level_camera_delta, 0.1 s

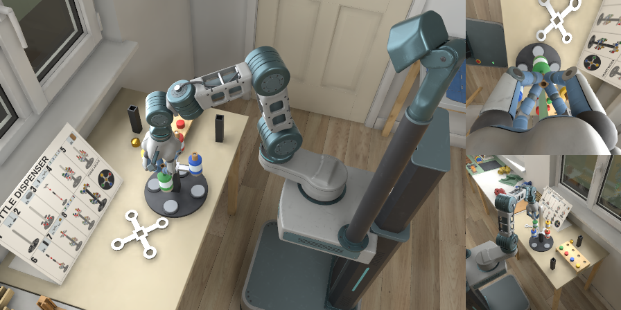R -192 1023 763, -8 99 6, -58 -9 81, 11, tips 0 -14 156, 15 0 156, 0 16 156, -15 0 156. Base. Camera 1281, 2 78 62, 100 -2 0

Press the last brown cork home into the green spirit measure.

R500508500501500500489t500521487i466500474m500466475r534500475 B500500500
